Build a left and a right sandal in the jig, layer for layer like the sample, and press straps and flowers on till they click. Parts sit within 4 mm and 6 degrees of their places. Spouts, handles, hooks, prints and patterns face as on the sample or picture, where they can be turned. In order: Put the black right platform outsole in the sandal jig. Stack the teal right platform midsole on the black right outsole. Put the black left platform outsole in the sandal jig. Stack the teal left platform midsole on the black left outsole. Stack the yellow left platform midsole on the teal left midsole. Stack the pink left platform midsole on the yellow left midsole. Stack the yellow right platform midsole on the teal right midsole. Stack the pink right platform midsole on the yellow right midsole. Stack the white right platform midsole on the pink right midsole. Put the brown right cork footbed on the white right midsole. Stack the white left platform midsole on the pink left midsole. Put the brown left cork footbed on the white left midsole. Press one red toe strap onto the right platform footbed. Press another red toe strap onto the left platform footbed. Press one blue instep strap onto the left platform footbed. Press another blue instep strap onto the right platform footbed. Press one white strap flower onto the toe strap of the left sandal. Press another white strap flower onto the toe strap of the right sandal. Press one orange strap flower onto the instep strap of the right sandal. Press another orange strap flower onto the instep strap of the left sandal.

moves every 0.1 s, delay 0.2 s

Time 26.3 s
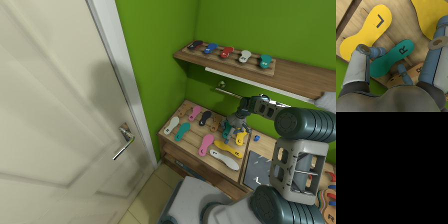C550 R609679354500600500414500551052t500464658i624500638m500535657r376500638e599573296

hold
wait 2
Rt500512500m500489500
Rt500505498i499500501m500494498
Rt500510496i494500506m500486495r503500503
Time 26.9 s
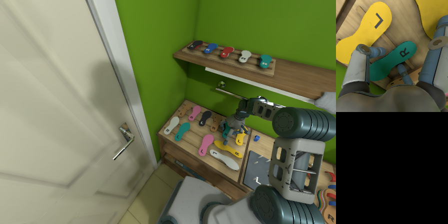C550 R609681354500600500414500551052t500464658i624500638m500535657r376500638e599574296

Rt500513494m500481492r507500506
Ri493500506r507500506
Rt500511497i493500505m500484494r507500506
Ri493500505r507500505
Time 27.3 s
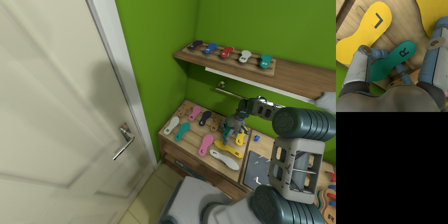C550 R609681354500600500414500551036t500472656i619500643m500527656r380500642e599574296

Ri493500505r507500505
Ri493500505r507500505
Ri493500505r507500505
hold
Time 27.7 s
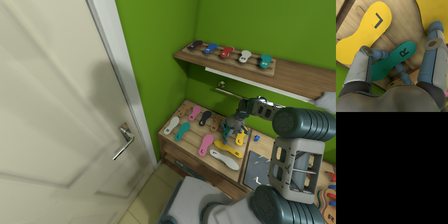C550 R609681354500600500414500551033t500474656i611500649m500526656r387500647e599574296

R500494498
R502484496500500500500i500500499m500486494r502500501
R507476486
R515476471i500500499r499500500
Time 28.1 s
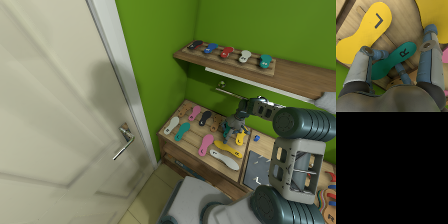C550 R609679353500600500414500551031t500475656i605500653m500525655r392500651e599572294

R521480459501500500500t500509497i495500503r503500502
R523484454i492500504
R524486452500500499500r501500500
R524488452500501499500
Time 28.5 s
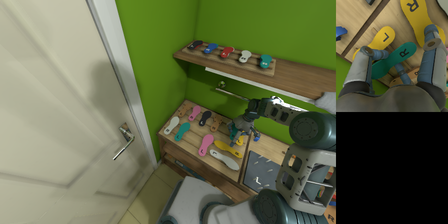C550 R616670340501600502414500551030t500475656i604500653m500524655r393500651e602564279

R525489452i498500501m500486494r501500500
R524490451500500500500r504500502
R524492451500500500500r506500503
R525494451
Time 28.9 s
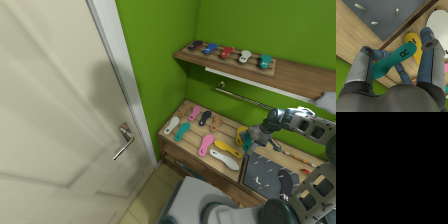C550 R627665320502600503415500552029t500476656i598500656m500524655r394500652e604558261

R525496451500501499500t500509496r505500502
R525498451r505500502
R525498451501500499500
R525499451
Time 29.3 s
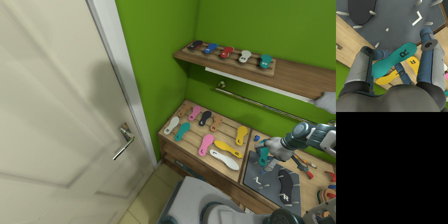C550 R637662299503600504415500552029t500476656i598500656m500523655r400500655e604555245

R525501451
R525503452500501499500
R521504457e503501476
R516505467
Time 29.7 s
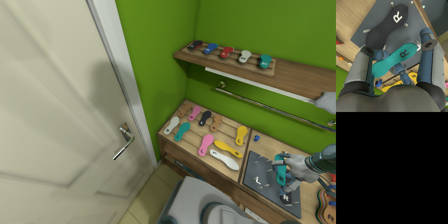C550 R648663278503600505415500552028t500476656i598500656m500523655r403500656e605555233

R510504480
R505502492
hold
hold
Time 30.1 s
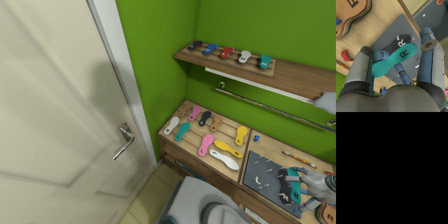C550 R654665265504600505415501553028t500476656i598500656m500523655r403500656e606556228

hold
R500500501501500500500
hold
hold
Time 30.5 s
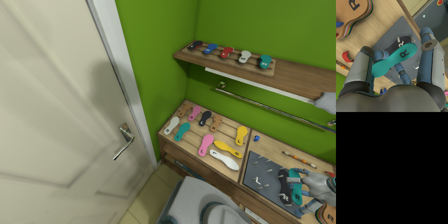C550 R654665265504600505415501553028t500476656i598500656m500523655r403500656e606556228

hold
R499506501
R498511501500499500500
R498514501
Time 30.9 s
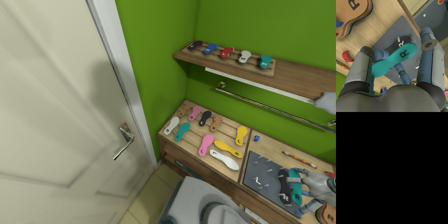C550 R655666265504600506415500553028t500476656i598500656m500523655r403500656e607556228

R499514501
R500516500
R500517500
R500514500
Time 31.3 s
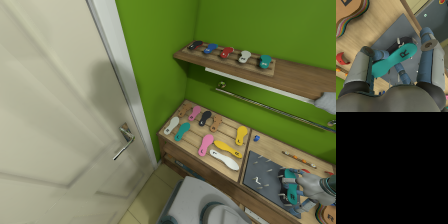C550 R654672266504600506415500552028t500476656i598500656m500523655r403500656e610557231

R500510500t500506498m500490496
Rt500502499m500497499
R500501500t500499500m500501500
R500500500t500497500m500503500
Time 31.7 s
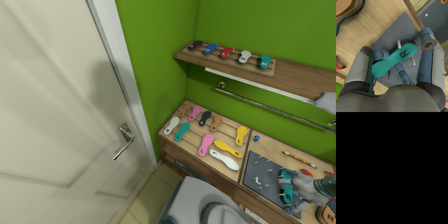C550 R654677266504600506415500552029t500476656i598500656m500524656r403500656e612559233

Rt500495500m500505500
Rt500489501i513500493m500511501r488500494
Rt500490501i517500490r482500490
Ri517500489r485500491
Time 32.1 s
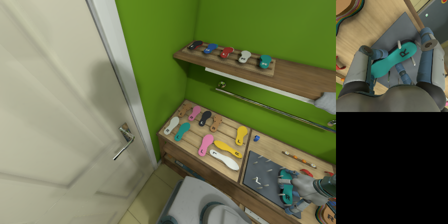C550 R654677266504600506415500552041t500470656i600500655m500529656r401500655e612559233

Ri514500490r486500490
Ri511500491r488500491
Ri508500493
Ri505500496m500501500r494500495
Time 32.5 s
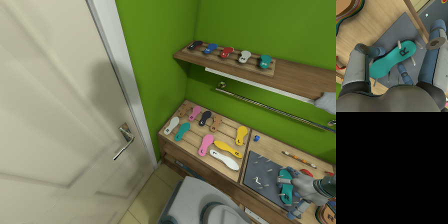C550 R654677266504600506415500552055t500463657i619500643m500536657r382500643e612559233

Ri503500498
hold
hold
R500486500t500501500m500498500
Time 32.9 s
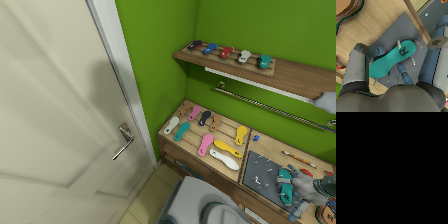C550 R654677266504600506415500552055t500463657i624500638m500537657r376500639e612559233

R499471501t500505499i498500502m500492498r501500501
R496461505t500501500i499500500m500498500r500500499
R492460511t500506499i498500502m500491498r502500502
R483470525t500499501i501500499m500503501r499500499
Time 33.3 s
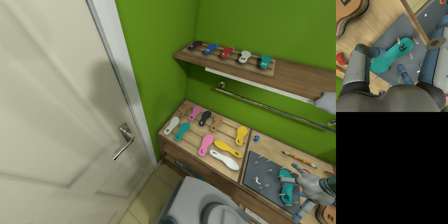C550 R653666266504600506415500552048t500466657i623500639m500533656r377500639e606556229

R474483538499501501500
R468494545
R467500546499501501500
R467503545
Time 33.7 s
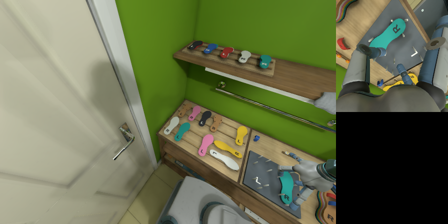C550 R643658280504600505415501553051t500465657i624500639m500535657r376500638e601554232

R467505546500501501500
R467505546500501501500
R467504546
R467505546499501501500
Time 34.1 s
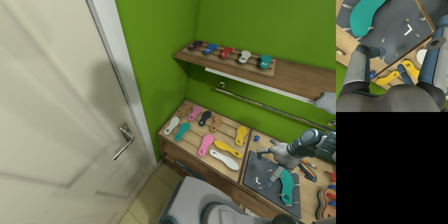C550 R629659300503600504416500555052t500465657i624500638m500535657r376500638e600554244

R467506546
R467507545e496509536
R467507545500501500500
R467507545
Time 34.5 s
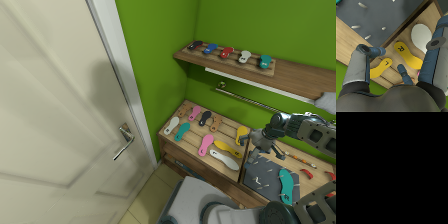C550 R615662319502600502417501556052t500465657i624500638m500535657r376500638e598556260

R467508546500501501500
R468508545
R468507545
R467507546500501500500
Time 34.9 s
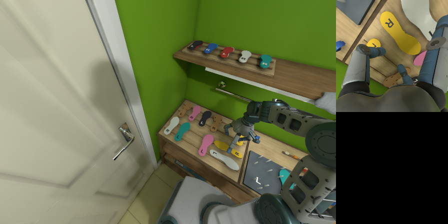C550 R600665339501600501418501557052t500465657i624500638m500535657r376500638e594561278

R467508545
R468508545500501501500
R468508545
R467508545500501500500
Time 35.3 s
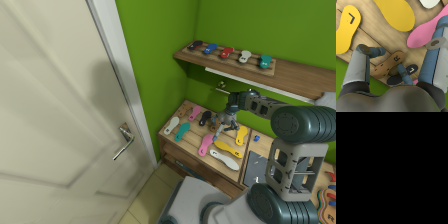C550 R586668358501600500419501558052t500465657i624500638m500535657r376500638e587567295

R468507543500501500500e481523535
R474506535
R482504525
R491502514
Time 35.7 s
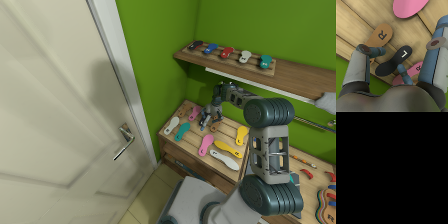C550 R573671376501600499419501559052t500465657i624500638m500535657r376500638e579577311

R497500505
R501500500
R500500500
hold
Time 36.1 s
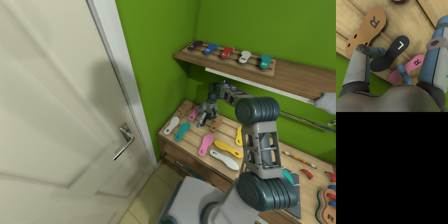C550 R570672380501600500420501559052t500465657i624500638m500535657r376500638e577579314

hold
hold
R500508500500501501500
R500515501
R500519501
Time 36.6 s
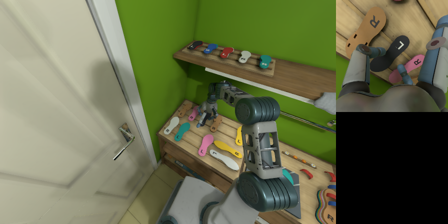C550 R570672380500600500419500559052t500465657i624500638m500535657r376500638e577579314

R499518501
R500514500
R500508500
R500503500
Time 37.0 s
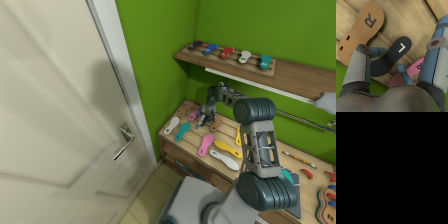C550 R570680380500600500420500560052t500465657i624500638m500535657r376500638e577583316

R500501500
Rt500506500m500495500
Rt500511500m500489500
Rt500508500m500492500
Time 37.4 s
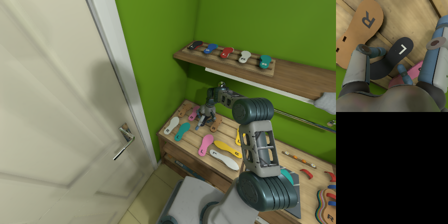C550 R570681380500600500420500560051t500465657i624500638m500535657r376500638e577583317

Rt500504498i499500500m500495498r501500501
Rt500508496i497500503m500489495r504500503
Rt500512494i493500506m500483492r507500506
hold
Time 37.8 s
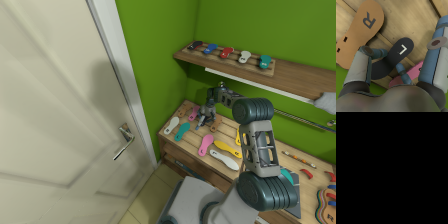C550 R570681380500600500420500560038t500471657i623500639m500528657r377500639e577583317

Rt500511496i493500505r507500505
Ri493500505r507500505
Ri493500505r507500505
Ri493500505r507500505
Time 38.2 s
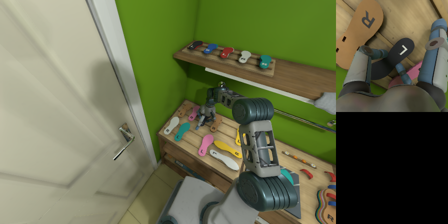C550 R570682380500600500420500560036t500472656i615500646m500528656r385500646e577583317

R500498499i493500505r507500505
R501488498i493500504r507500505
R504478494i493500504r507500504
R512478480r506500503
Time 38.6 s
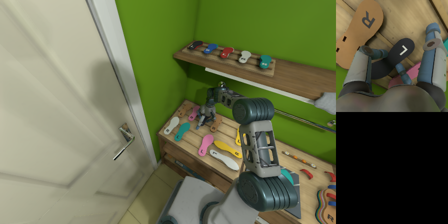C550 R570680380500600500420500560036t500472656i607500651m500528656r392500651e577582316

R520484466i494500503r504500502
R526489457501500500500r505500502
R528492453i496500502r505500502
R528493452
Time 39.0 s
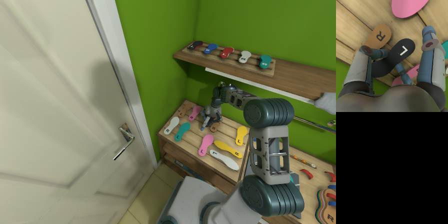C550 R578672367500600501420499560036t500472656i600500655m500528656r398500654e583572304

R528494452500500499500
R528494452
R528493452
R528494452499499500500e514488458
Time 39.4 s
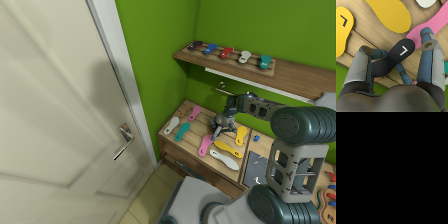C550 R590670347501600502420499560036t500472656i598500656m500528656r402500655e590564286

R528494452e513490457
R529494452500500499500
R528494452
R528494452
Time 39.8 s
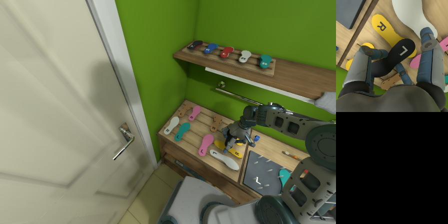C550 R602667326501600503419500559036t500472656i598500656m500528656r402500655e595558267

R528494453
R528494452500499500500
R528495452
R528497452500500499500
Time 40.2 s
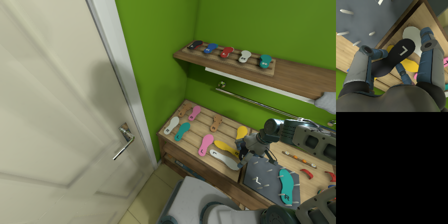C550 R615664305502600503419499559036t500472656i598500656m500528656r402500655e598554249

R527500455
R522502463
R516503474
R509502486
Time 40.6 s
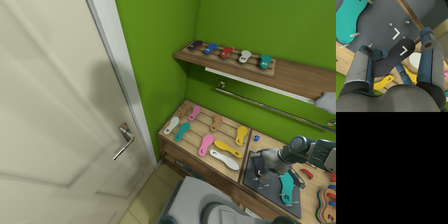C550 R626664287502600504419500559036t500472656i598500656m500528656r402500655e598553236

hold
R500500499
R500500500
hold
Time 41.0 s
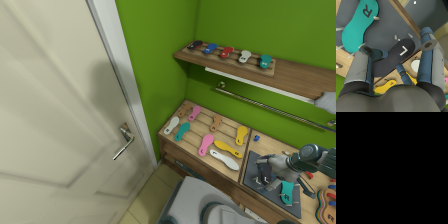C550 R628664283503600503419500559036t500472656i598500656m500528656r402500655e598553234

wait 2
R499504501
R499509501
R499513501
R500516500
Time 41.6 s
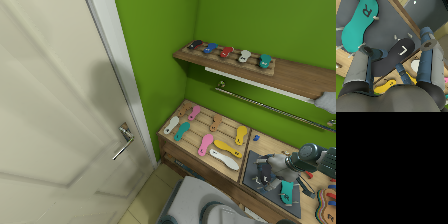C550 R628666283503600503419500559036t500472656i598500656m500528656r402500655e599553235

R500518500
R500519500
R500516500t500510497i499500500m500483493
R500511499t500507498m500487495
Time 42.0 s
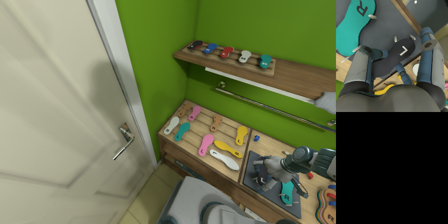C550 R628673283502600503419500559036t500472656i598500656m500528656r402500655e602555241

Rt500503499i500500499m500496498
R500501500500499500500t500499499i501500500m500501500
Rt500497499m500503500
Rt500495500m500505500
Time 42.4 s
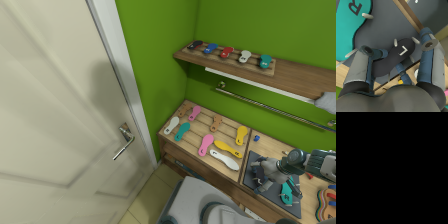C550 R628677283502600503419500559038t500472657i597500655m500529656r402500655e603556243

Rt500492500i512500493m500508500r488500494
Rt500494501i515500491m500506501r482500489
Ri515500491r485500491
Ri514500490r486500490
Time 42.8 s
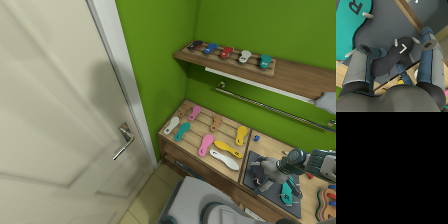C550 R628677283502600503419500558051t500465657i603500653m500535657r397500653e603555243

Ri512500491m500501500r491500493
Ri509500492r492500494
Rr494500495
hold
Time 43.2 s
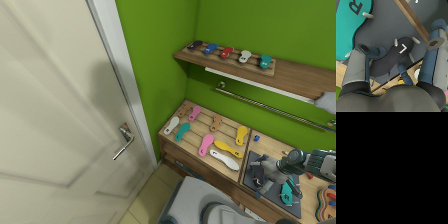C550 R628677283502600503419500558055t500463657i620500642m500537657r381500642e603555243

R500498500
R500486500t500504499m500494499r500500501
R499473501t500502500i501500499m500498500r499500499
R496465502t500504499i499500500m500494498r501500501
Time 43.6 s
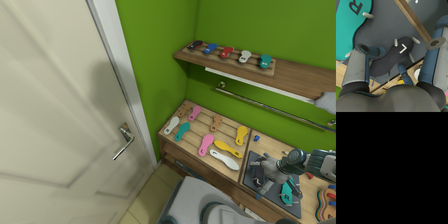C550 R628676283502600503419500558055t500463657i623500639m500537657r377500638e602555241

R491464505t500499500i501500499m500500501r499500499
R479476514t500499501m500501501
R466490523499500501500i501500499r499500499
R457501528
